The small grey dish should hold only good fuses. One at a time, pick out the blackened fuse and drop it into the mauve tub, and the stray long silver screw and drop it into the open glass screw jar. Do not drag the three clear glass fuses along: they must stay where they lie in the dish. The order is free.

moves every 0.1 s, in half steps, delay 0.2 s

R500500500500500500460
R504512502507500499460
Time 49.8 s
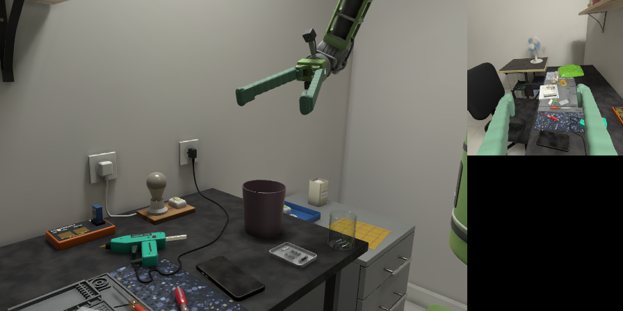C514 R521521448442532425420496560140e600412470

R508532506519500495460
R513554510538500492500
R518568514556496491460
R520572515565490490460
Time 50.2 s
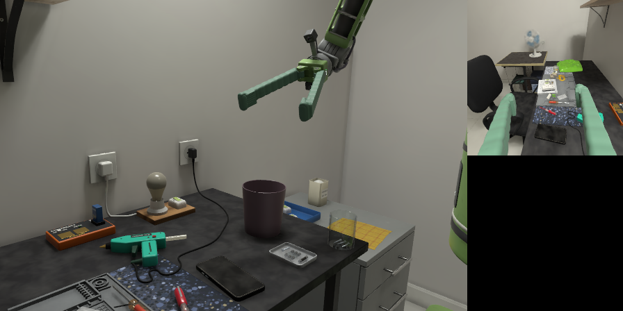C514 R522526448443540429420492560130e600411469

R521574517567486489460
R519574517566480488460
R520574515564476488460
R519574517564474488460
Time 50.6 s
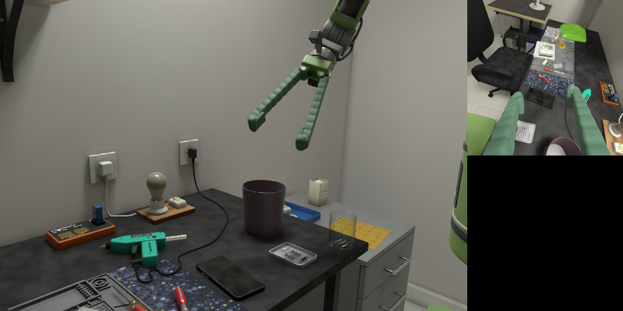C514 R526542452451572451415472544094e602401457

R519572517561470489460
R519570517559466488460
R517570516558464485462
R515570515556462486500
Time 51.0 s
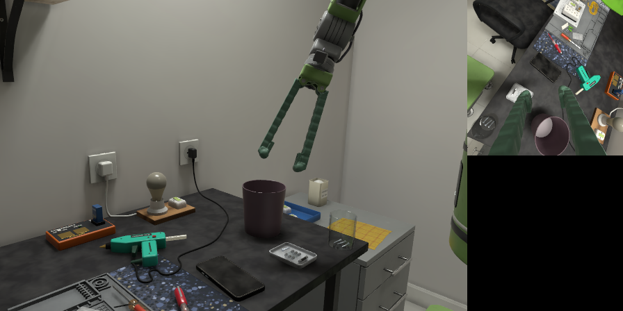C514 R530557455465591480406466509058e598397446

R515568515554462486500
R518568514552460485500
R514568512550456484500
R512572512548456483500
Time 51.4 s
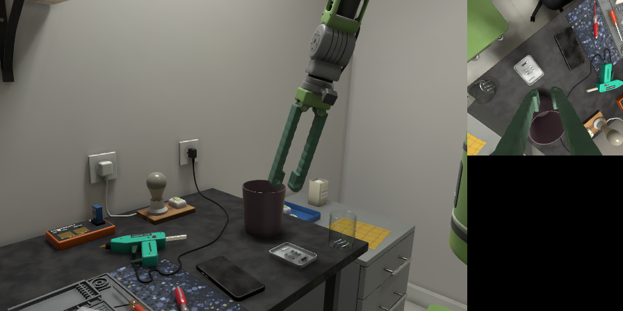C514 R534572459476597510407480470025e587401437

R512576512546456484500
R510570508536466487500
R505556504519482491500
R503536503507494494500
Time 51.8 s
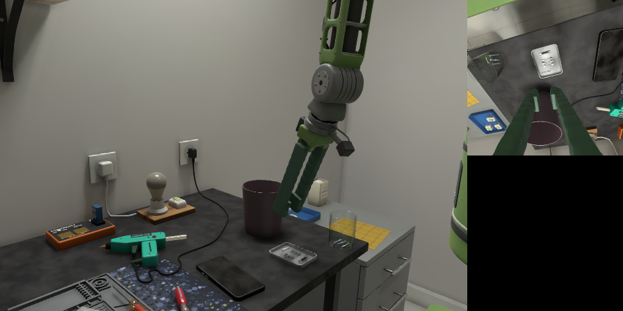C514 R537588461480591535421507438025e570415429

R504516502
hold
hold
R500504500
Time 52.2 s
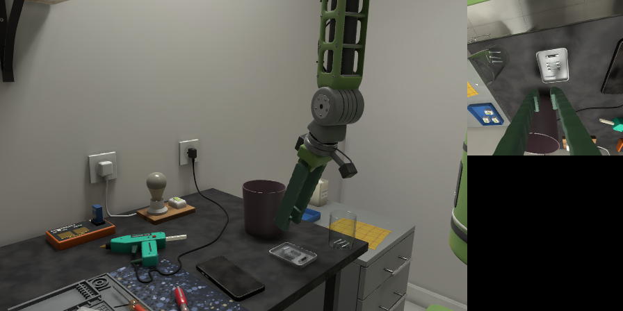C514 R537595461481590540425513435025e562424427

R498518499
R494534498
R494542498
R497540497
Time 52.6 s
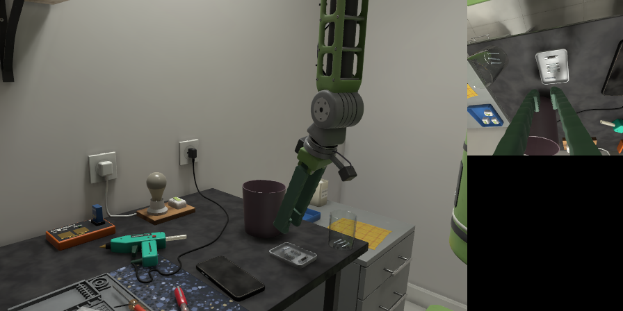C514 R537597461481590540425513435025e561426427

R498532499
R498524499
R500516500
R500510500
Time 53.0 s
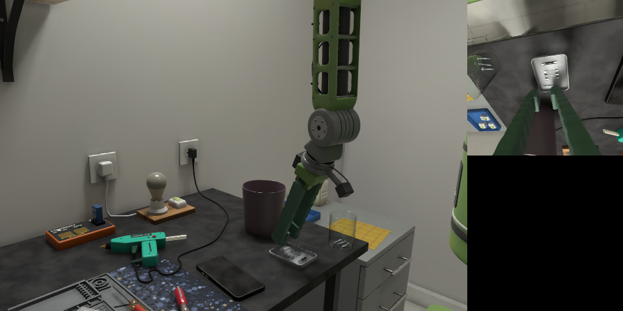C514 R536605461482590540425513435025e556434427

R498506499
hold
R499502497500500500500
R498504495
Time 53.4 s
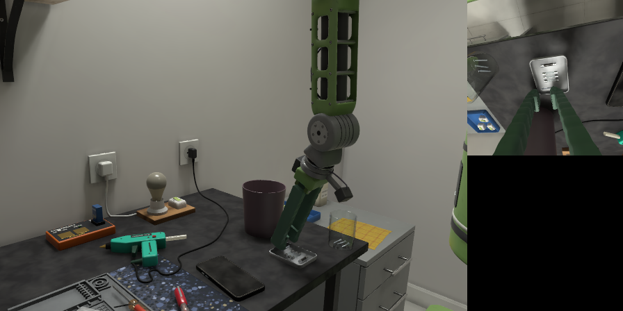C514 R536607461481590540425513435025e555436427

hold
R499504497
hold
hold
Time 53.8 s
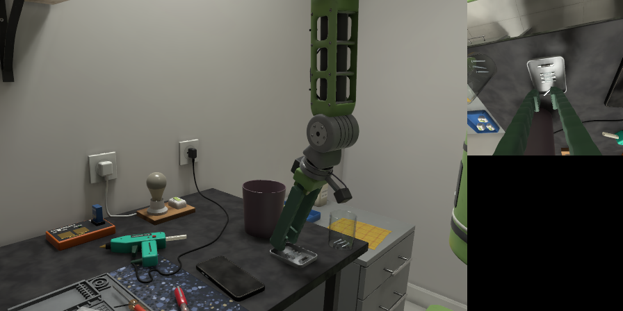C514 R535607460481590540425512435025e555437427

hold
hold
R502502501500500500475
hold
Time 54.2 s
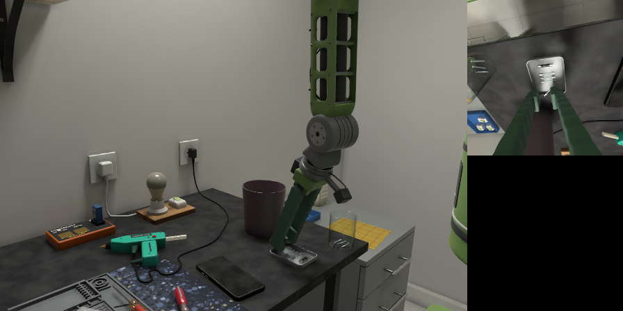C514 R535607460481590539425512435025e555437426

hold
hold
hold
R500500500
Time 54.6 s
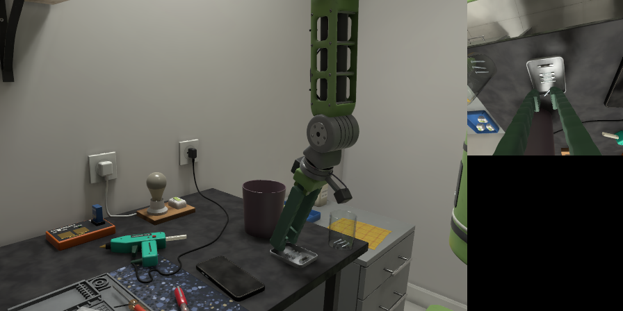C514 R535607460481590539425512435022e555437427

hold
hold
hold
hold
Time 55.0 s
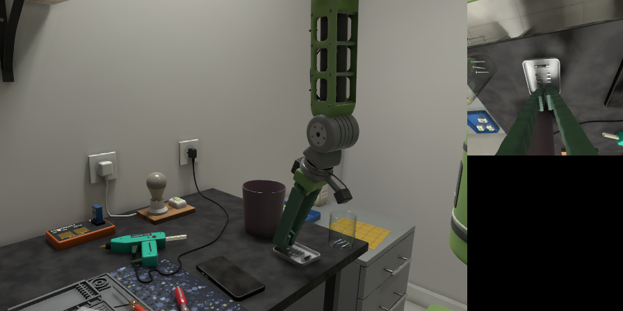C514 R535608460481590539425512435002e555437426

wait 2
R502478501
R504452502501502503500
R516428504501504503500
R532414507501506503500
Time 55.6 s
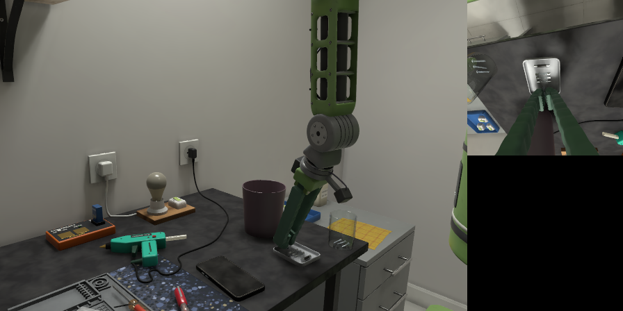C514 R535606460481590540425512435002e556435426

R551414513500510500500
R567426515501512498500
R583446520500514494500
R595468522499516491500
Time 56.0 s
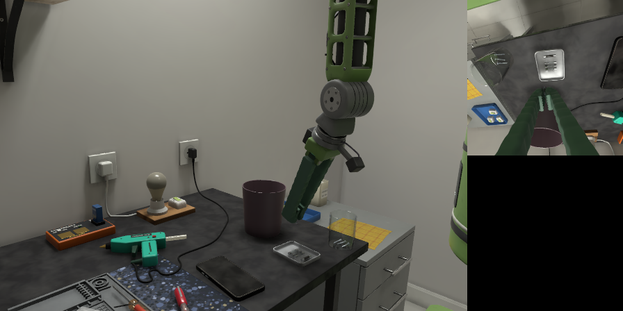C514 R542588461480589540422510439002e566418426

R598492524496518488500
R595510522495518485500
R571526517497514486500
R542532509498510488500
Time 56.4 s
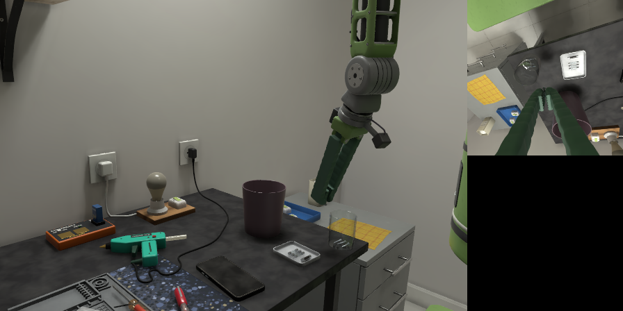C514 R561580466489591541416513447002e576409431

R518522503
hold
R500500500500500500500
hold
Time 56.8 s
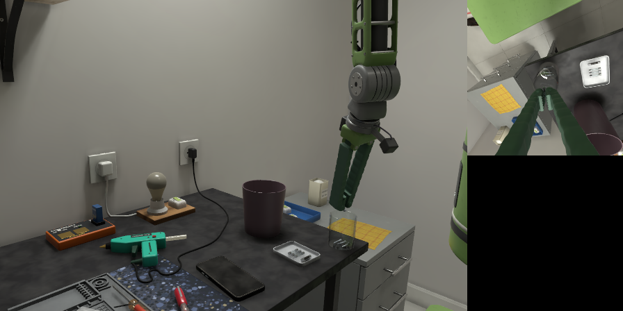C514 R572586468499592539414519454002e573413435

hold
R500500500500500500519
hold
hold
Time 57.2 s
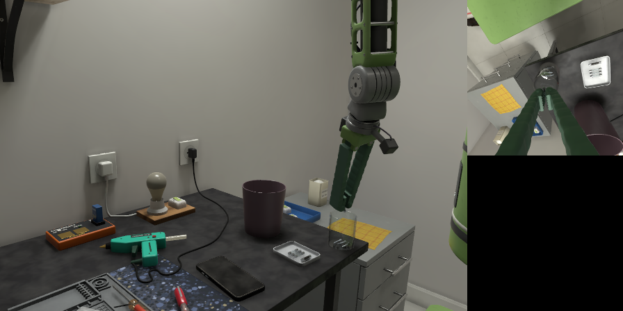C514 R572586468500592539414519454002e573413435

hold
hold
hold
hold
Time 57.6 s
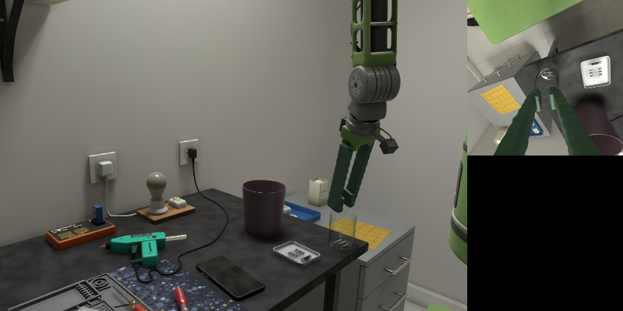C514 R572586468500592539414519454022e573413435

hold
hold
hold
R486480496502496505500
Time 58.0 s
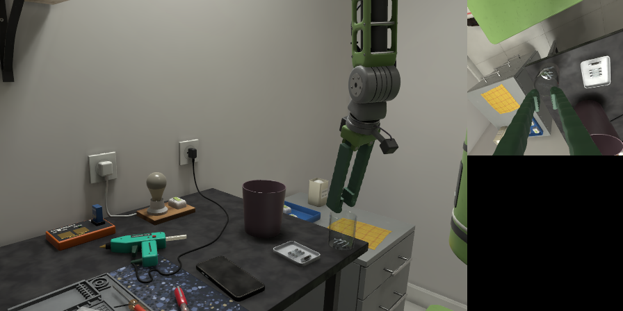C514 R572586468500592539414519454025e573413435

R469464487502490510500
R443470465503482514500
R420494447501476518500
R413522438497476518500
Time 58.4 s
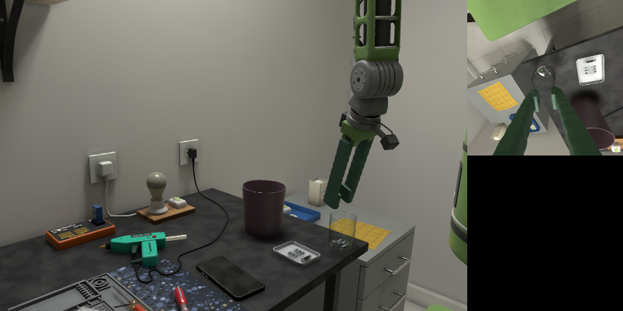C514 R569582467495591540415517451025e576410433

R418544437492480518500
R428562444488488519500
R442574452486492518500
R467566469488496512500
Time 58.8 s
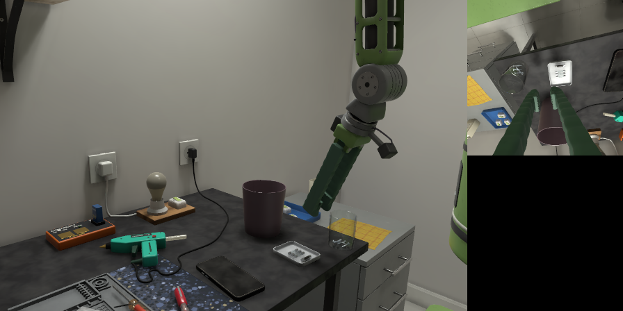C514 R551585455477590537422506438025e569414424

R492550484491498507500
R503528493
R503510499
hold
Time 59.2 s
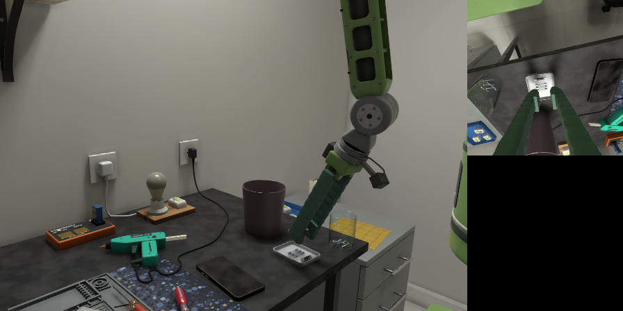C514 R543598447469590529424495435025e559428425

hold
R501520503
R501538503500498500500
R502536501
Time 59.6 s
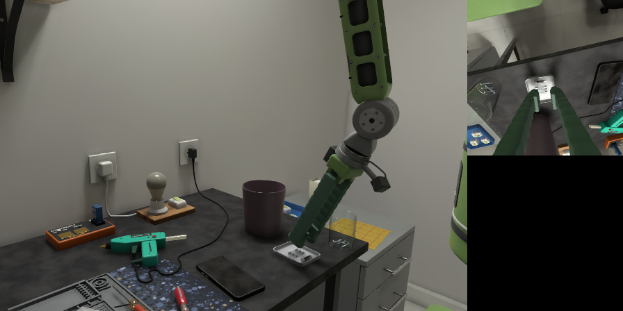C514 R544600447468590528424493435025e559429426

R502524501
R500514500
R500512500
R502506501
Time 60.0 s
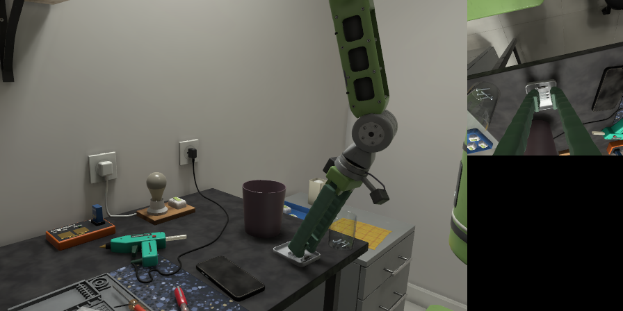C514 R544606447468590528425494434025e555437428

R504502502
R503504503
R503504503
R504504502
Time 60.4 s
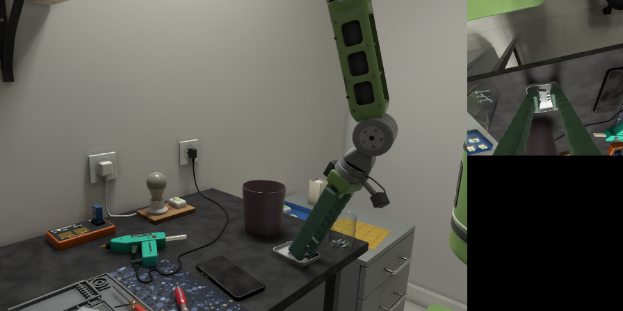C514 R544608448468590528425494434025e554438428

R504504502
hold
hold
hold
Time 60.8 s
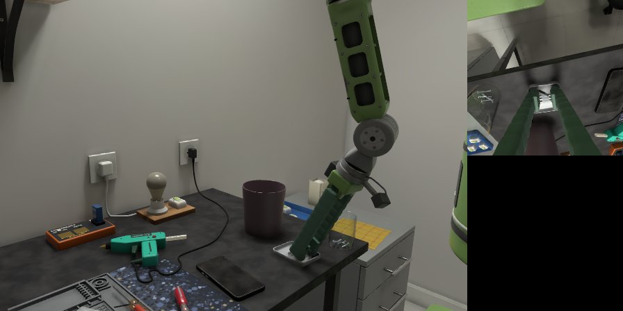C514 R545608448468590528425494434025e554439429

hold
hold
hold
R498500499
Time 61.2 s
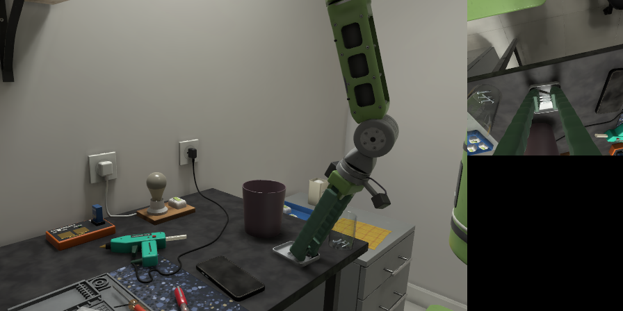C514 R545609448468590528425494434025e554439429

R496498498
R495498496
R495498496
R497498497
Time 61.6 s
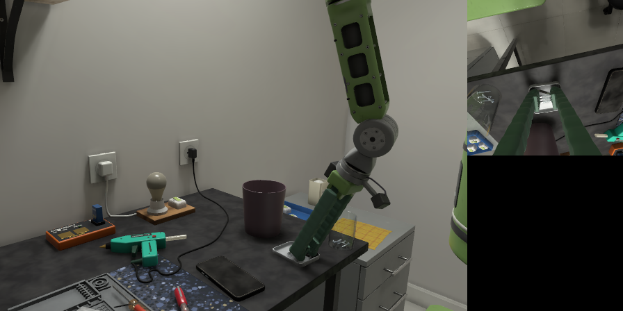C514 R545608448468590528425494434025e554439429

R496498498
R498494499
R500490500
R500486500
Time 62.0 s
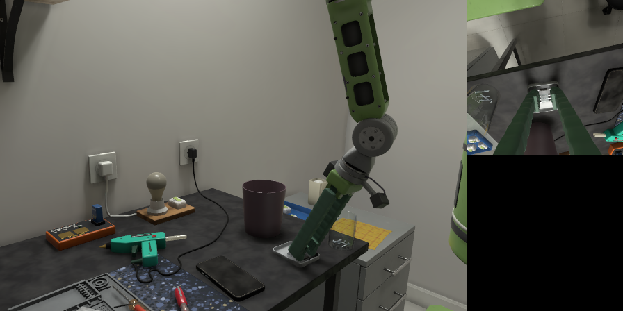C514 R544608448468590528425494434025e554438428

R500482500
hold
hold
R500500500
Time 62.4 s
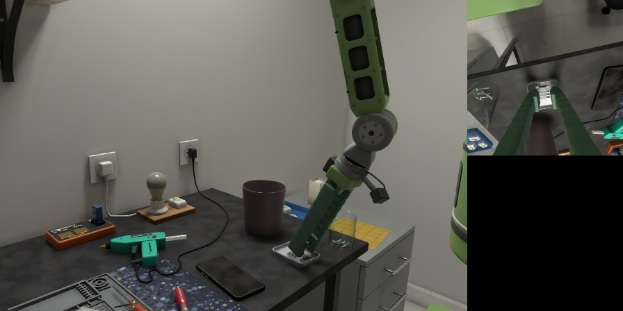C514 R544605447468590528425493434025e556435427

hold
hold
R498500499500508500500
R494502498500516500500
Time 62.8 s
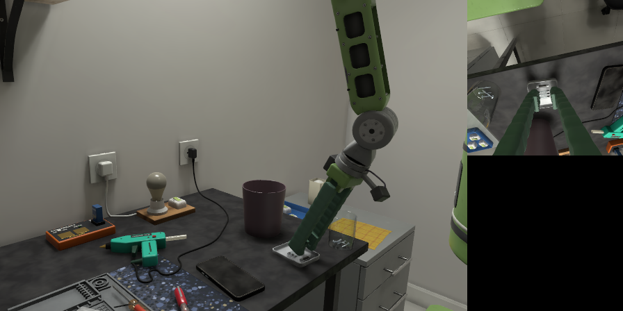C514 R544605447468590528425493434025e556434427

R495510496500512500500
R498516499
R499516502
R502512501
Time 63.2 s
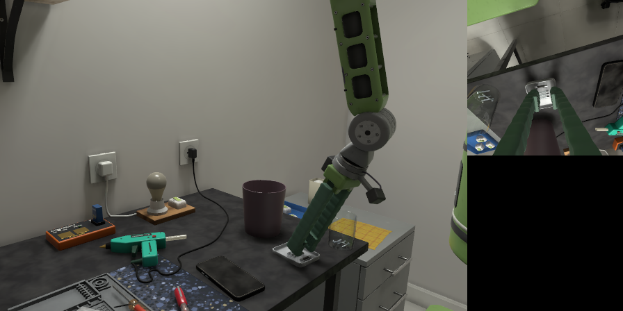C514 R544605447470590530420493440025e555435424

R502506501
R504504502
R504504502
R506506502
